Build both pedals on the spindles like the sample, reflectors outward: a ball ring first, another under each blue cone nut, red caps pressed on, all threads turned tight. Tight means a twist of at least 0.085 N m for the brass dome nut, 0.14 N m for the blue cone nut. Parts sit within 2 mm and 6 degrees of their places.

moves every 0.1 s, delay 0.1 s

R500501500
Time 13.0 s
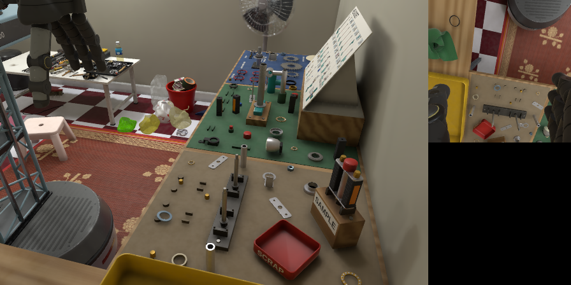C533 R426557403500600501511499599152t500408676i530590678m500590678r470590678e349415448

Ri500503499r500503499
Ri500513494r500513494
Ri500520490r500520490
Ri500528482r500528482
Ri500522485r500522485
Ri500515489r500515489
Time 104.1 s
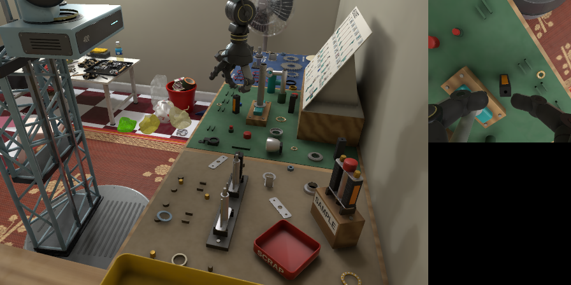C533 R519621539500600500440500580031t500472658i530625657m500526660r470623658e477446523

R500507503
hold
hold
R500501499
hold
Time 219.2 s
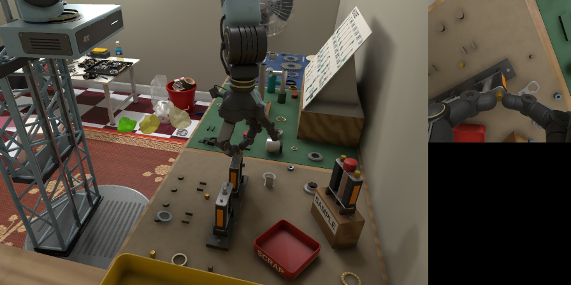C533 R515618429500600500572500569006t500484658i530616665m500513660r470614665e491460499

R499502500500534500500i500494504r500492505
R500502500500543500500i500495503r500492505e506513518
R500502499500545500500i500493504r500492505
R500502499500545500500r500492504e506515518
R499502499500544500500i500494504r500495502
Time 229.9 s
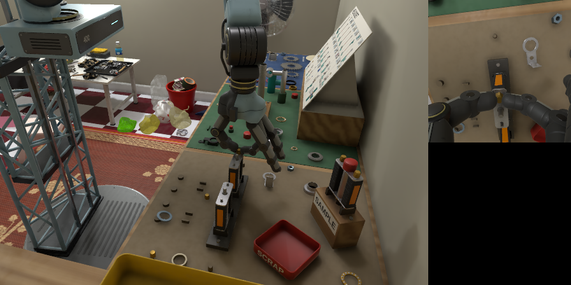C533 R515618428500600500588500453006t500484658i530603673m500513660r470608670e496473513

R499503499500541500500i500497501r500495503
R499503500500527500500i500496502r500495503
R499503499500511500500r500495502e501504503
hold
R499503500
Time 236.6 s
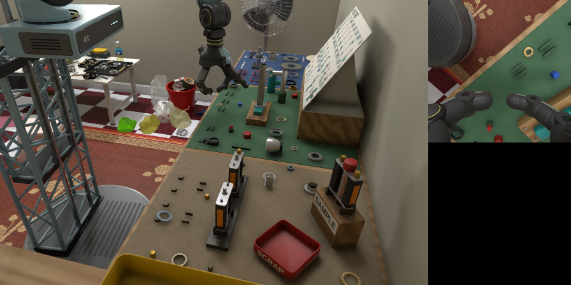C533 R498624540500600499582501557018t500478658i530624657m500520660r470625657e450458578

R511508567501474500500e479512523
R513508567501474500500e481514522
R515508567501474499500e484516520
R516508566501474499500e487518518
R517508565500475500500e490520517
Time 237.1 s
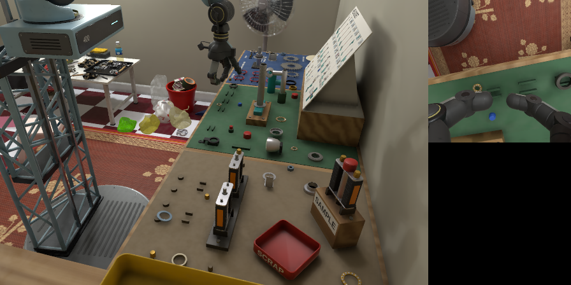C533 R504628572499600500549501587018t500478658i530624657m500520660r470625657e439466592

R517508566501475500500e493521515
R517508566501474499500e495522513
R515508563501475499500e497524512
R514509557501478499500e500524510
R512511546501482500500e504523507
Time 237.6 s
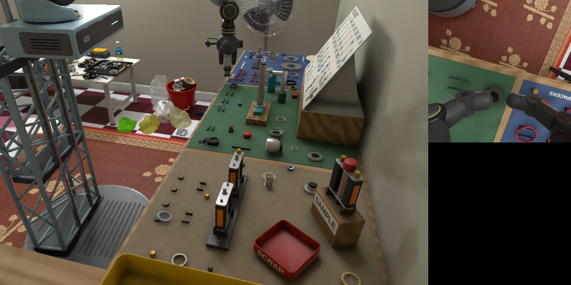C533 R513632611499600499499501600018t500478658i530624657m500520660r470625657e435480600

R508513530501488500500e505518504
R504513516502494500500
hold
R501502500501500499500
hold
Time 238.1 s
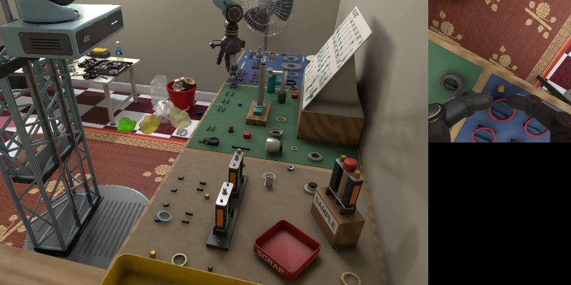C533 R517638626499600500480500598019t500478658i530624657m500520660r470625657e437489603

hold
R500508501
R500515503
R500521503
R500522502
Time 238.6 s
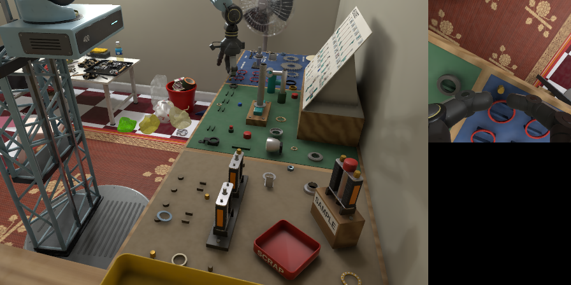C533 R517640626500600500480500598018t500478658i530624657m500520660r470625657e438491603

R499518501e501513503
R500511501
R499506500
hold
hold
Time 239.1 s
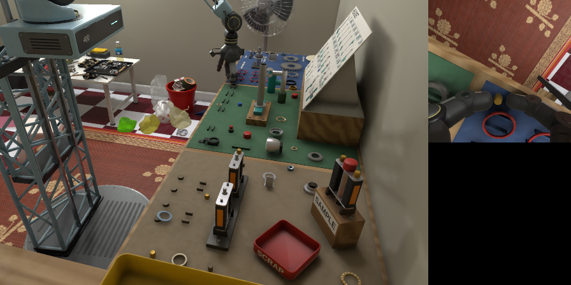C533 R517647627500600500480500598018t500478658i530624657m500519660r470625657e439497604

Rt500503500m500497500
Rt500505500m500495500
hold
Rm500496501
Rt500500501m500499501
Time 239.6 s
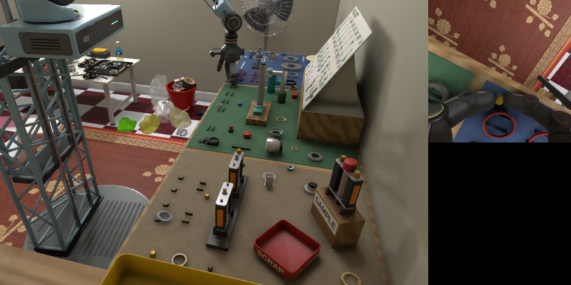C533 R517647627500600500480500598010t500482657i530624657m500516659r470625657e439497604

Rt500499500i500499501m500498499r500499501
Rt500500499i500496504m500497498r500495504
Rt500502499i500494505m500496498r500493506
R500502499i500492506r500493506
Ri500492506r500492506
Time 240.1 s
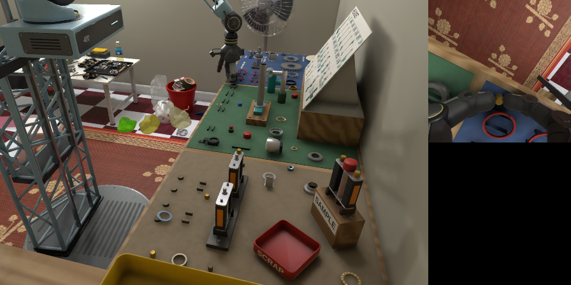C533 R517647627500600500480500598009t500482657i530620661m500514659r470620661e439497604

Ri500492506r500494504
hold
Ri500493505m500497499r500493505
R499497497i500494504r500492505
R499487494
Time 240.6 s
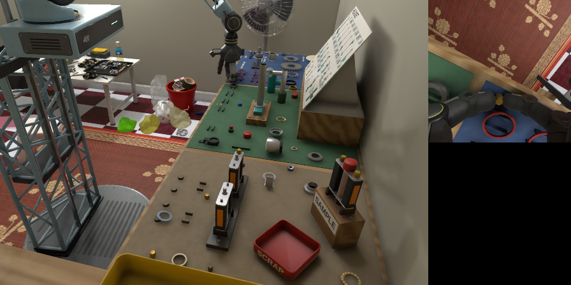C533 R517647627500600501480499598009t500482657i530610668m500514659r470616664e439496604

R498478483499502500500r500492505
R496475468500504500500r500495503e497468492
R494479452500506500500e502465487
R493486440499508501500e507466483
R492490434499509501500e512468479
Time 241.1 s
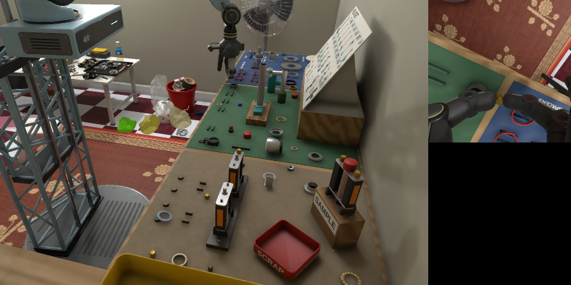C533 R515637611500600501486499599009t500482657i530606671m500514659r470606670e439483600

R492491431500509500500e514469477
R492491431500509500500e516470474
R491491431499509501500e519473472
R492491432499509501500e520475470
R493491432499508500500e520476468
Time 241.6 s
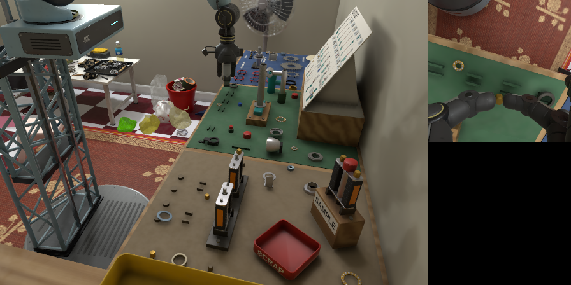C533 R510631575500600501503499600009t500482657i530606671m500514659r470606670e448467586

R493491431499508500500e521478466
R493491431500509501500e522480464
R495491431500509501500e522482462
R496492431499509500500e522484461
R497491431499509500500e521486460
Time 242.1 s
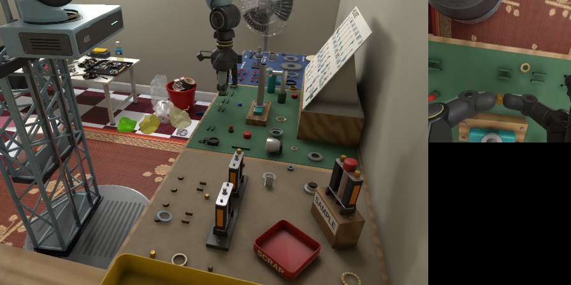C533 R507626539500600501518499598009t500482657i530606671m500514659r470606670e460455566

R498491431500509501500e520488460
R499492431500509501500e518491461
R500491431499509500500e516492462
R501491432499509500500e515494462
R502491432500509500500e515497463
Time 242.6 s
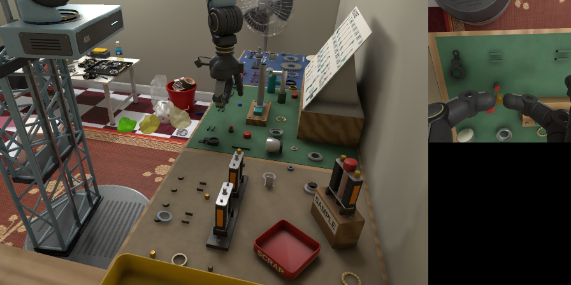C533 R506621507500600500533499594009t500482657i530606671m500514659r470606670e471449544

R503492431500509500500e515499464
R504491431499509500500e514501466
R505491432499509500500e514503466
R506491432500509500500e514505467
R507491432500509500500
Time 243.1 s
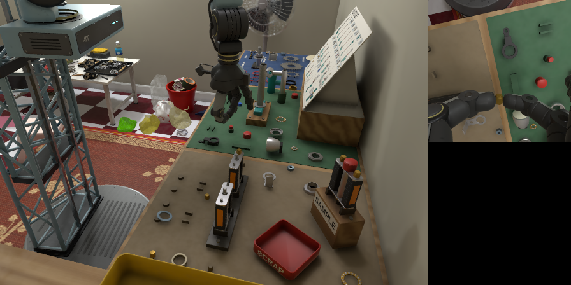C533 R508615467501600500549499587009t500482657i530606671m500514659r470606670e480449524

R507491432499509500500
R508491432499509500500e512510467
R507491432500510500500e513514468
R507493434500509500500e512514467
R506495438499508500500e511514467
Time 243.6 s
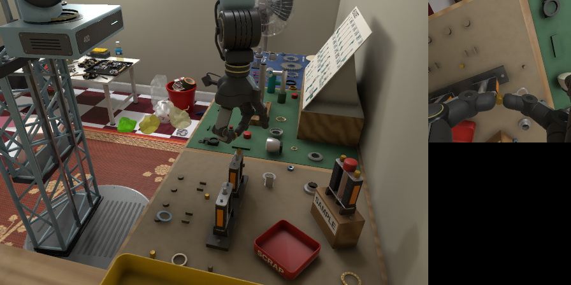C533 R512611435501600501562499578009t500482657i530606671m500514659r470606670e487454505

R505500451499506500500e509514472
R503506468499504500500e507512480
R502508484500502499500e504508489
Re502503496
R500502499
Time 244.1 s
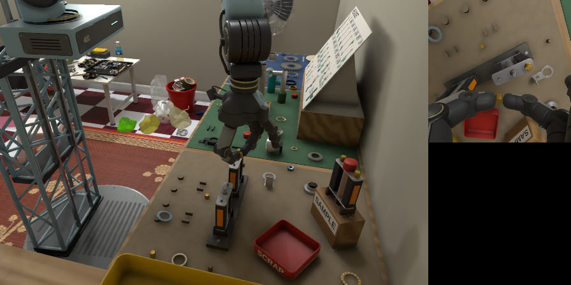C533 R514611412501600501570499572009t500482657i530606671m500514659r470606670e492462491

R500501501499500500500
hold
hold
R497506503500500499500
R494511506
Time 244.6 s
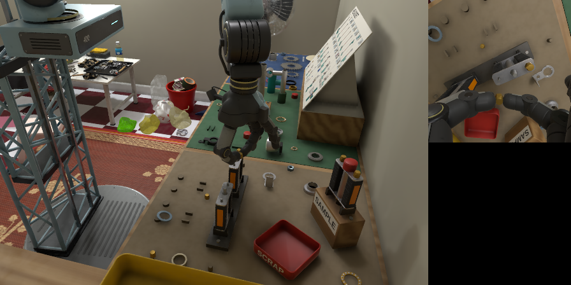C533 R514611412501600500570499572009t500482657i530606671m500514659r470606670e492462492

R493513507500500498500
R494513506
R496511503
R498509501
R500507500
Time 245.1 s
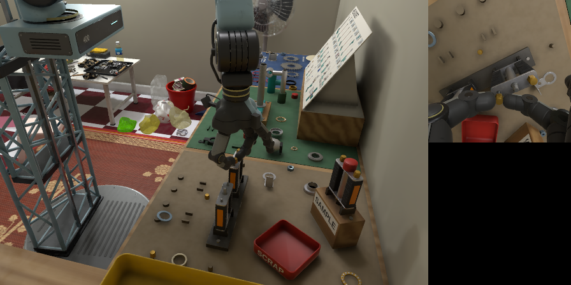C533 R511617415503600500570498572009t500482657i530606671m500514659r470606670e492462489

R500506500500503500500
R500504500500516500500
R500502500500531500500e505509514
R500502500500539500500
R500502500500541500500e506512516
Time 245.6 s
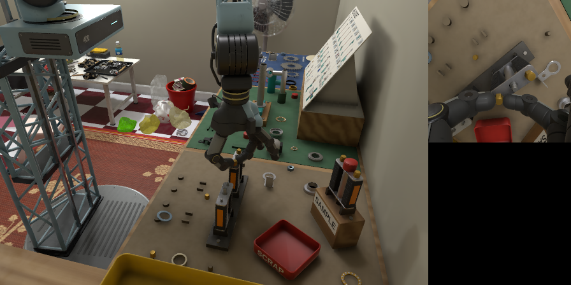C533 R511619415503600499588498548008t500482657i530606671m500514659r470606670e494465491

R500502499500540500500e506512516
R500502500500540500500
R500502500500541500500e506513515
R499502499500541500500
R499502499500540500500e505513514
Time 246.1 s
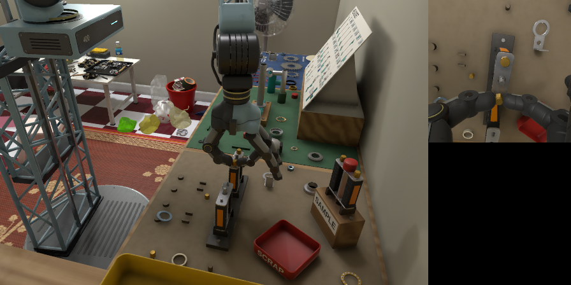C533 R511619415502600498597498476008t500482657i530606671m500514659r470606670e497471499

R500502500500540500500
R500502500500540500500e504513512
R500502500500540500500
R499502499500540500500e504512511
R499502500500538500500
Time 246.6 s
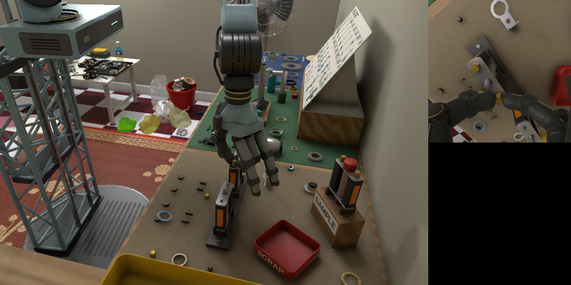C533 R511619414500600497556498417008t500482657i530606671m500514659r470606670e499478505

R500502500500524500500
R500501500500509500500
hold
hold
R500502500500498500500
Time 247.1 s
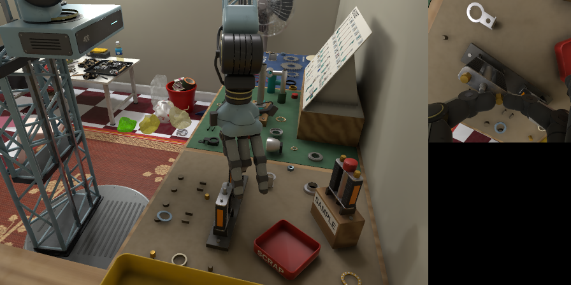C533 R511619414499600497531498405009t500482657i530606671m500514659r470606670e500481508

R500502500500494500500t500501500m500499500
R500501500500480500500t500499500m500501500e498495497
R500500500501466500500
R500500500501459501500e496488491
R501499500501458501500
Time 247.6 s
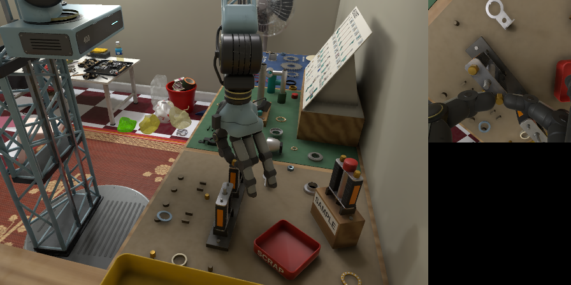C533 R511619415500600498562499421011t500481657i530606671m500516660r470606670e499478506

R500500501501458501500e496488491
R500499500501457500500
R500500500501456500500e495486489
R500500500501456500500
R500500501500457501500
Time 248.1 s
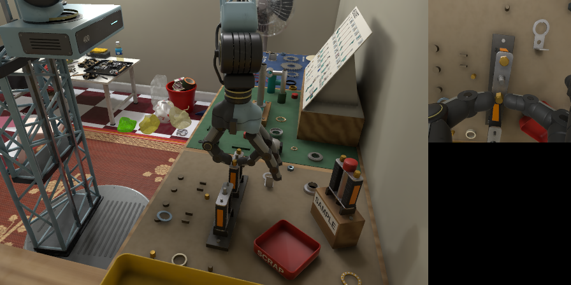C533 R511618415500600499599500489011t500481657i530606671m500516659r470606670e497472499

R500499500500457501500t500501501i500519486m500500501r500519487e487474475
R500499500501456500500t500505501m500496501
R500499499501455499500i500515488e487479475
R500500501501463500500t500505500m500495500
Rt500500499i500501499m500497498r500501499
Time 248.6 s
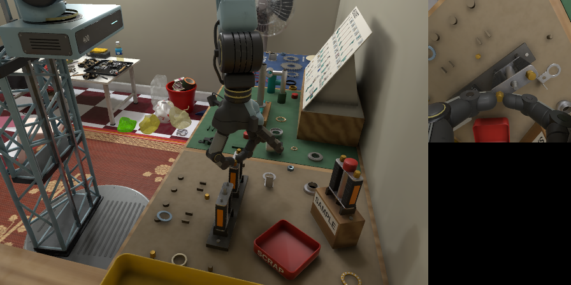C533 R511617415500600500577500564007t500484659i530624658m500514661r470624658e491461487

R500501500500505500500t500502497i500495504m500495496r500497503
R500502500500527500500i500493506r500494505
R500501500500541500500t500504498i500493506m500494497r500493506e508512518
R500501500500546500500i500492506r500493506
R500501500500546500500t500505498i500492506m500493497r500492506e508514519
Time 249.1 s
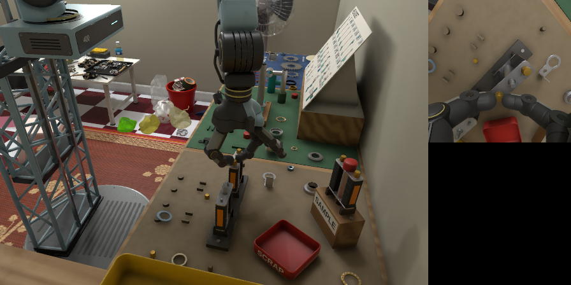C533 R511617415500600500594500535006t500484658i530618663m500513659r470618662e492462489

R500501499500545500500t500505498i500492506r500493505
R500502499500545500500i500492505m500492497r500495504e507513516
R500502499500545500500i500492505r500493504
R500502500500544500500i500493504r500494504e505512514
R500502499500544500500i500493504
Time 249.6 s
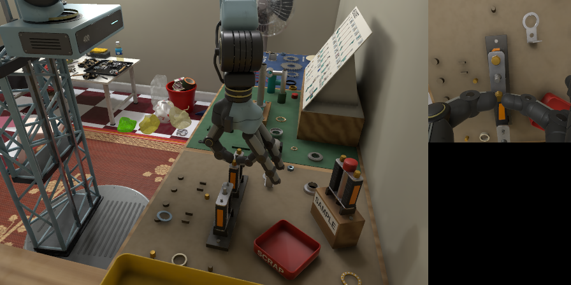C533 R511617415500600500589500455005t500484658i530606671m500512660r470608670e496470498

R499502500500543500500i500494503m500493496r500495503e505513513
R499502500500543500500
R500502500500543500500i500496502r500497501e504511511
R500502500500540500500m500494497
R500502500500511500500t500502499i500499500m500498499r500501500e501503503
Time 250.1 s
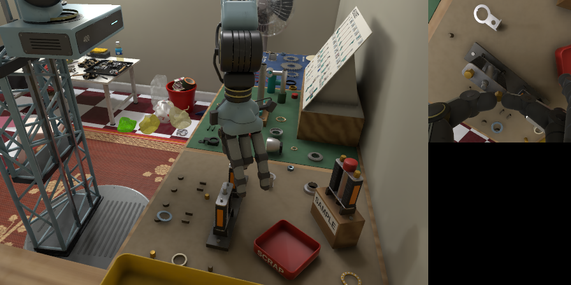C533 R511617415500600500530500405005t500484658i530598675m500512660r470602673e499476504

R500502500500478500500t500499500i500502499m500501500r500502499
R500502500500460500500r500501500e496489492
R500502500500456500500t500498500m500501500
R500501500500456500500t500498500m500501500e495488490
R500501500500457500500t500497500m500503500
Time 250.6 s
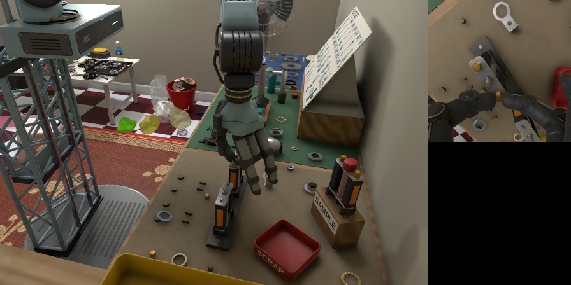C533 R511617415500600500569500428008t500483658i530600674m500514660r470604673e498474501

R500501500500457500500e495487489
R500500500500457500500t500499500
R500501501500456500500i500512493r500509493e494487488
R500501500500456500500i500516490r500515490
R500501500500455500500t500502500i500523484m500499500r500520485e493488487
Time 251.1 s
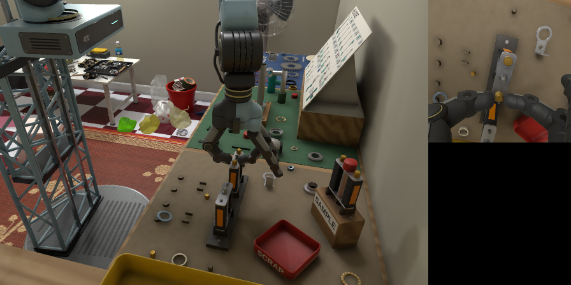C533 R511617415500600500600500500013t500480658i530605671m500516660r470607670e495467495

R500500500500455500500t500505500m500495500
R499501501500454500500t500505500
R500501500500459500500t500505500m500495500e491486485
R500501500500476500500t500500499m500499499
Rt500501498i500499501m500496497r500498501
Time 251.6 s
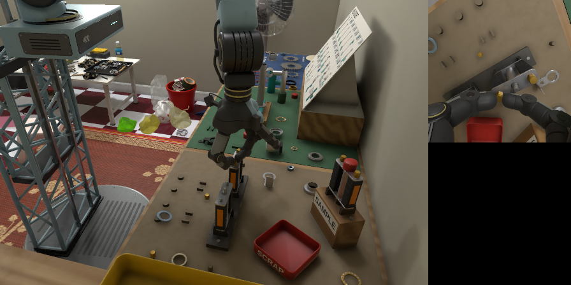C533 R511617415500600500571500570006t500484659i530624658m500514661r470624657e491460486

Rt500502497i500495504m500494496r500494505
Ri500492507r500492507
R500501500500506500500t500504498i500492507m500493497r500494505
R500501500500523500500t500505498i500492506r500495504
R500501500500539500500i500492506r500495504e508511517
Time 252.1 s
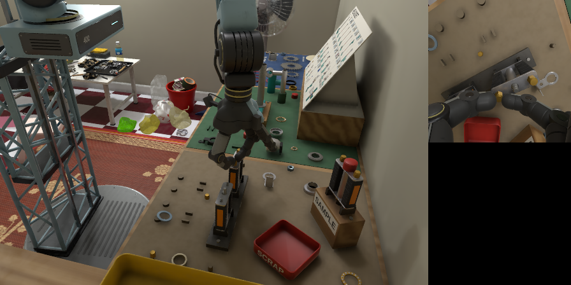C533 R511617415500600500572500570006t500483658i530618663m500513660r470615665e490460486

R500501500500546500500i500493505r500495503
R500501500500546500500i500493505m500492496r500496503e508514519
R499502499500545500500i500496502
R500501500500544500500e507514517
R500501500500543500500
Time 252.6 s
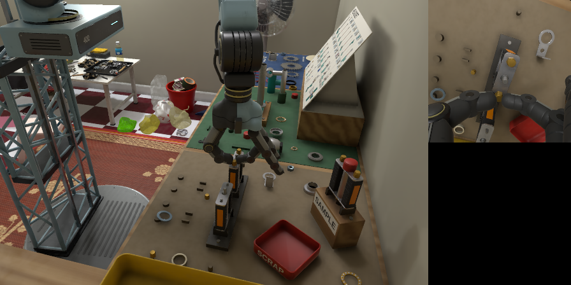C533 R511617415500600500600500491006t500484658i530606671m500513660r470607671e495467495

R500502499500543500500t500505497i500495502
R499502499500543500500i500493504e505512512
R499501500500543500500i500493504
R499501500500543500500i500493503e504512512
R499501499500543500500
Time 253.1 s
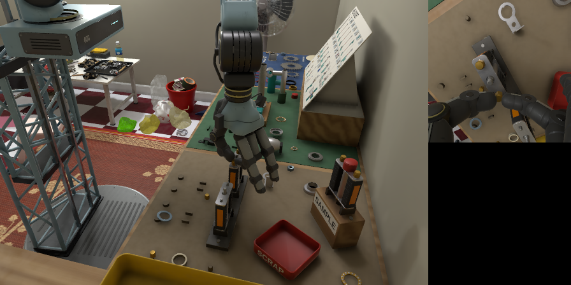C533 R511617415500600500563500422006t500484658i530600674m500513660r470608671e498474501

R500501500500543500500e504511511
R500501500t500503499i500501500m500496498
R500501500500491500500t500501500i500503499m500499500r500501500
R500501500500465500500t500499500m500501500e496490493
R500502500500456500500
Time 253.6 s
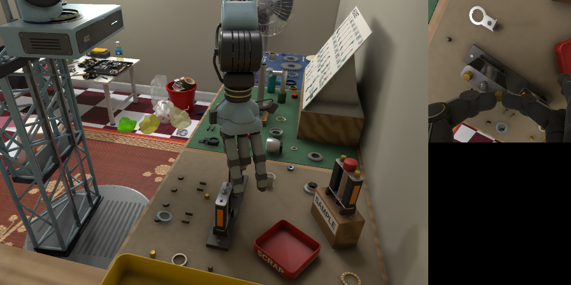C533 R511617415500600500537500407006t500484658i530598675m500513660r470607671e499477504

R500502500500456500500t500498500m500502500r500500501e495487490
R500501500500457500500t500498500m500502500r500498502
R500501500500457500500t500497500m500502500r500499501e495487490
R500500501500457500500t500499500
R500501501500456500500i500511494m500501500r500508494e494487490
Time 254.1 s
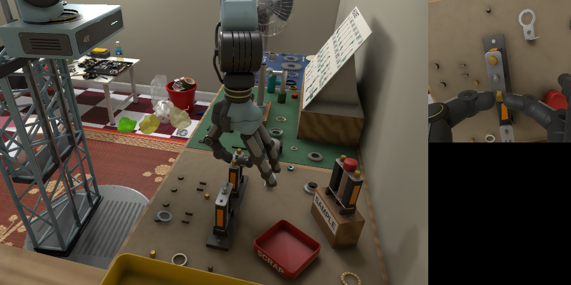C533 R511617415500600500593500462011t500481658i530598675m500516660r470607671e497471499

R500501500500456500500i500516490r500512491
R500501500500456500500i500516490r500509493e493487487
R500501500500455500500t500504500i500518486m500496500r500514488
R500501500500455500500t500506500i500513490m500495500e492486485
R500501501500456500500m500495500
